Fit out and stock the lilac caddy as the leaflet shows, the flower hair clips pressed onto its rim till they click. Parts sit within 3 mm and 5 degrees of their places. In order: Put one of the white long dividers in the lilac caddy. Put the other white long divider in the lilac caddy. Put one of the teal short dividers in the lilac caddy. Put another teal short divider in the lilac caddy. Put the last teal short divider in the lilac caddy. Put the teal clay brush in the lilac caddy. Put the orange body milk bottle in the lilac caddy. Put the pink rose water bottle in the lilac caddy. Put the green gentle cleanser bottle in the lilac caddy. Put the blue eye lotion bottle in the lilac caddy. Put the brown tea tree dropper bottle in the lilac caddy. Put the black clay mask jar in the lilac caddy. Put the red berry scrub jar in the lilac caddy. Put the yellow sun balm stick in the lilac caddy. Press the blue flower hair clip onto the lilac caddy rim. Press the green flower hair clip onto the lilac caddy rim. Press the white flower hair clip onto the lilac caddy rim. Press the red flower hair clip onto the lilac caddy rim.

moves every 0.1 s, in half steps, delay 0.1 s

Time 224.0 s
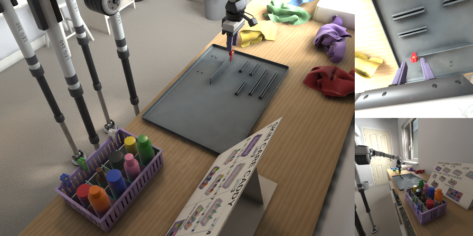C546 R551676513500600500444500417035e490596576

R500520500
R499528498
R499528498
hold
hold
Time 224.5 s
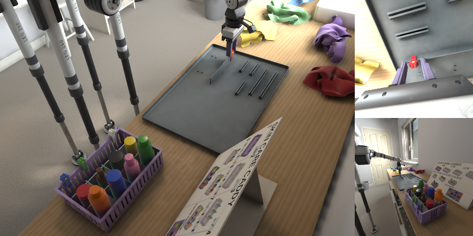C546 R551683513500600500444500417035e491599576

hold
hold
R500500500501500502465
hold
hold
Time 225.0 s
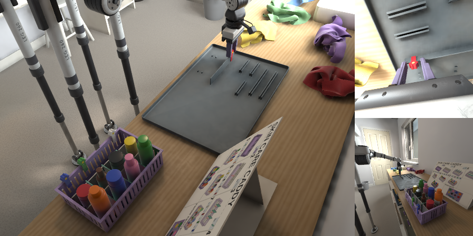C546 R551682513499600500444500417033e492599576

hold
hold
hold
R501498502
R501488502
R500476500
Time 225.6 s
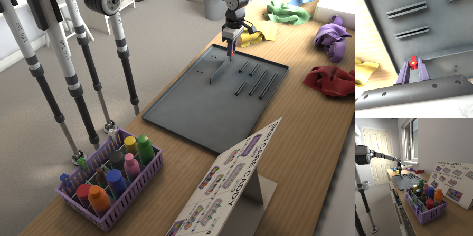C546 R551682513499600500444500417021e492598576

R499460498e493488504
R495450496e489482506
R480444479
R459446458
R436456432
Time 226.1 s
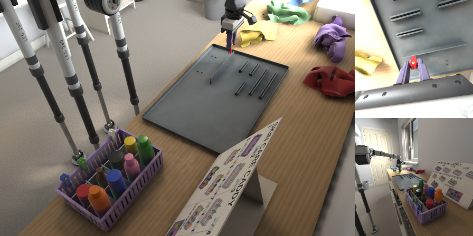C546 R547669509500600500444500417021e490592576

R418470415
R409480406
R408486404498502501500
R406490405e533494460
R406490405e544518456
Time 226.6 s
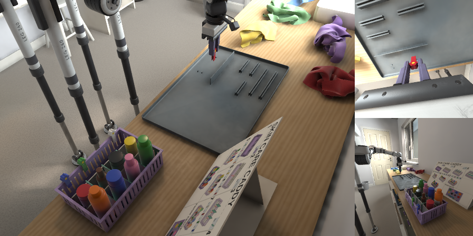C546 R524663485500600500443500418021e495586568

R408490404e549514444
R408492404e551496425
R408492404e547482411
R408492404e549490401
R408492404e554520394
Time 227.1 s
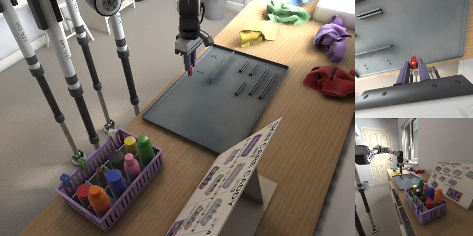C546 R500661460500600500443500418021e508585548

R408492404e548520383
R408492404e536504372
R408490404
R408492404
R409492406
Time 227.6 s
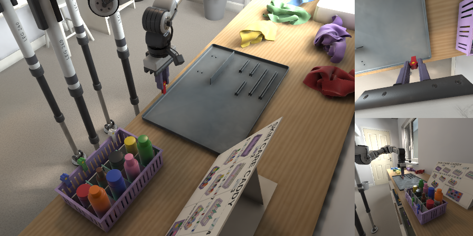C546 R476659434500600500443500418021e516586514

R409492406
R408490404e477502360
R407490403499502498500e475530361
R408492404e465532367
R408494404e448514374
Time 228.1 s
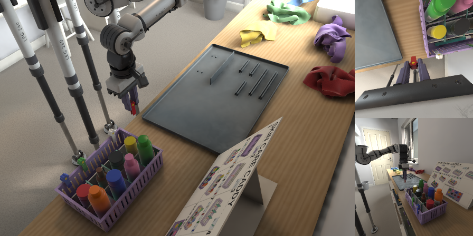C546 R453657409500600500443500418021e510588478

R409494406e438504384
R414502412
R426516422
R451532447
R476542472
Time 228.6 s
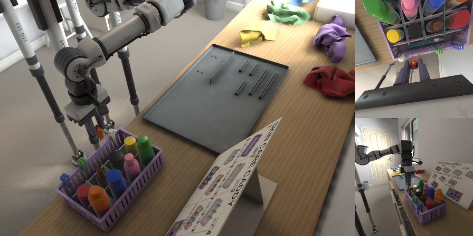C546 R432659389501600501443501418021e495591452

R495530491
hold
hold
R500500500
hold
R500504500
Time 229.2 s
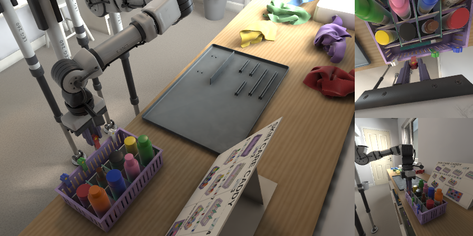C546 R432663387500600500443500418021e494593451

R499508503499500503500
R499508503
hold
R500504500
R500508500
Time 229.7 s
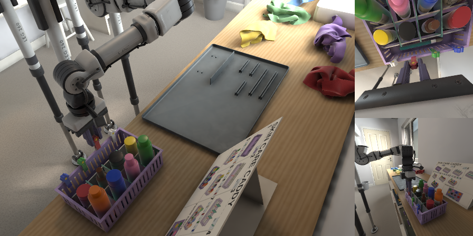C546 R431665388499600499443499418021e495594452

R500512500
R500512500
R500508500
hold
hold
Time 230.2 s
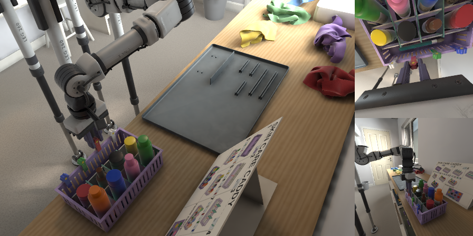C546 R431667388499600500443499418021e495595451

hold
R500514500
R500526500
R500530500
R500526500
R500520500
R500514500
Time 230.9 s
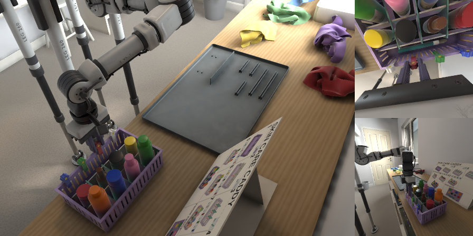C546 R431673388499600500443499418021e495598450

R502510499
hold
hold
R502504499
R502498499
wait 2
R502500499
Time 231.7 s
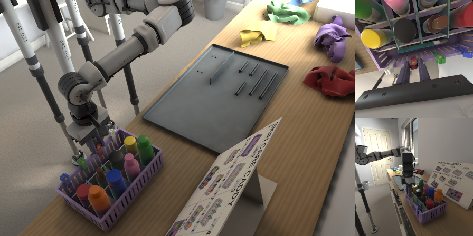C546 R431673388499600500443499418021e495598450

R502504499
hold
hold
R502504499500500500513
hold
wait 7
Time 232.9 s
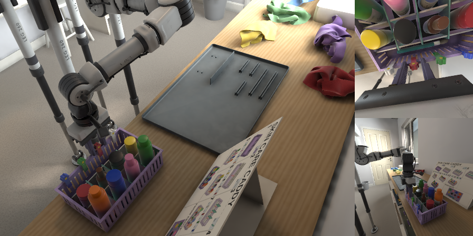C546 R432674388499600500443499418034e495598450

hold
R498488501
R500466500
R503432496
R508402489
R517388473
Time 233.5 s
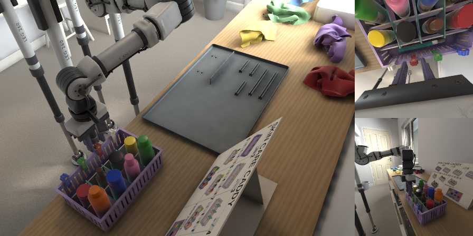C546 R432664387499600499443499418034e495592452

R532390453
R537408446
R532434453
R521462471
R510482485
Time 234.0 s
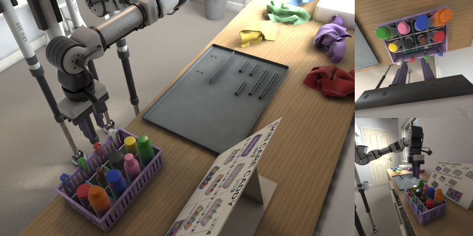C546 R439641377499600500443499418034e491585451

R503496496
hold
hold
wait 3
R501502502
hold
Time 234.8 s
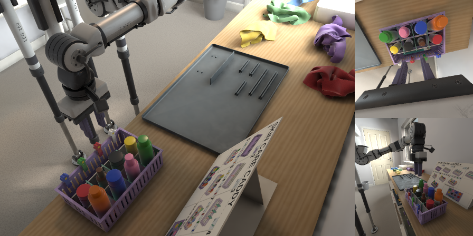C546 R440639376499600500442499418034e491585451

hold
hold
R499500498500500500540
R500500500500500500540
R500500500500500500540
R500500500500500500540
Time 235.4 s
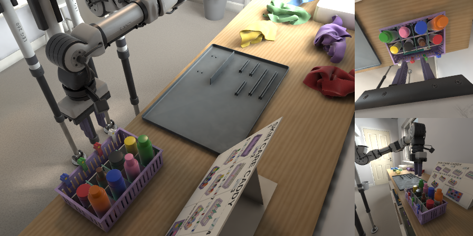C546 R440640376499600500443499418034e491585451

R500500500500500500540
R500500500500500500540
R500500500500500500540
R500500500500500500536
hold
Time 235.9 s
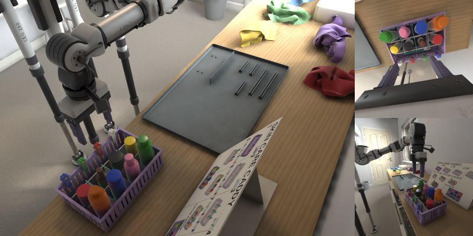C546 R440640376499600500443499418096e491585451

hold
hold
hold
hold
hold
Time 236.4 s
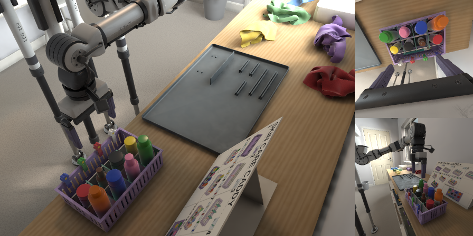C546 R440640376499600500443499418110e491585451

hold
hold
hold
hold
hold
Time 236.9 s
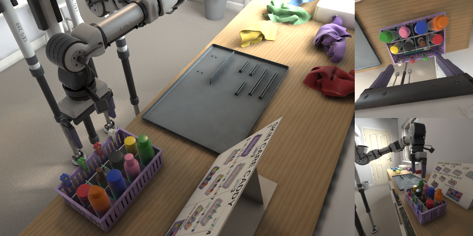C546 R440640376499600500443499418110e491585451

done
